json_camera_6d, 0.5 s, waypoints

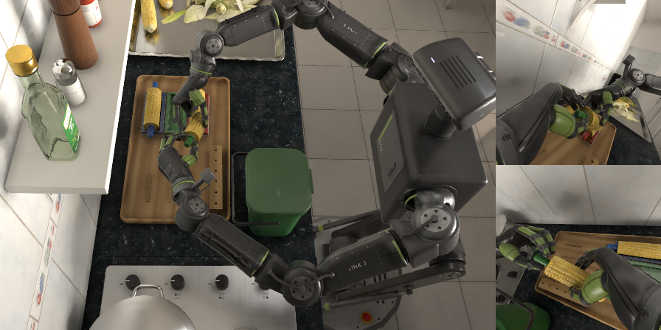R -141 -107 1306, 31 93 17, -93 27 24, 39, tips 14 24 124, 23 78 125, 6 77 125, -10 43 56, -22 42 51. L -157 -61 1234, 26 -55 80, 83 54 10, 23, tips 17 -28 124, 24 -64 125, 5 -68 125, -9 -41 58, -22 -40 52. Base. Camera 1227, 7 -51 -86
{"right": {"position": [-0.141, -0.107, 1.306], "rotation": [-0.181, 0.240, -0.954, -0.932, 0.269, 0.244], "gripper": 0.039, "thumb": [0.014, 0.024, 0.124], "index": [0.023, 0.078, 0.125], "middle": [0.006, 0.077, 0.125], "ring": [-0.010, 0.043, 0.056], "little": [-0.022, 0.042, 0.051]}, "left": {"position": [-0.157, -0.061, 1.234], "rotation": [0.487, -0.637, -0.598, 0.833, 0.545, 0.098], "gripper": 0.023, "thumb": [0.017, -0.028, 0.124], "index": [0.024, -0.064, 0.125], "middle": [0.005, -0.068, 0.125], "ring": [-0.009, -0.041, 0.058], "little": [-0.022, -0.040, 0.052]}, "base": [0.000, 0.000, 0.000]}

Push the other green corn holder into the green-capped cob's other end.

{"right": {"position": [-0.141, -0.107, 1.305], "rotation": [-0.172, 0.238, -0.956, -0.935, 0.267, 0.234], "gripper": 0.025, "thumb": [0.016, 0.054, 0.114], "index": [0.022, 0.061, 0.122], "middle": [0.006, 0.062, 0.121], "ring": [-0.010, 0.042, 0.056], "little": [-0.021, 0.042, 0.051]}, "left": {"position": [-0.159, -0.055, 1.223], "rotation": [0.487, -0.636, -0.598, 0.832, 0.545, 0.098], "gripper": 0.028, "thumb": [0.015, -0.025, 0.125], "index": [0.024, -0.068, 0.125], "middle": [0.006, -0.067, 0.125], "ring": [-0.009, -0.040, 0.065], "little": [-0.021, -0.040, 0.059]}, "base": [0.000, 0.000, 0.000]}
